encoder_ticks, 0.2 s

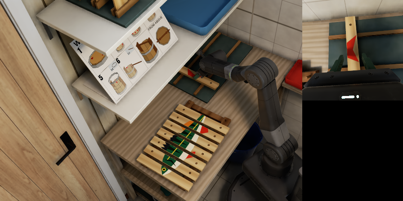R joints -8 28 84 11 37 -19, 658 49 72, 50 18 -85, 34 -94 0, 57. Torso joints 297. Base. Camera -420 772 1604, 56 -21 -80, -52 -84 -14
1962,2371,2999,2177,2464,1829,57,297,0,0,2048

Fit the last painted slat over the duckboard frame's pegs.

1960,2388,2996,2177,2450,1827,57,297,0,0,2048
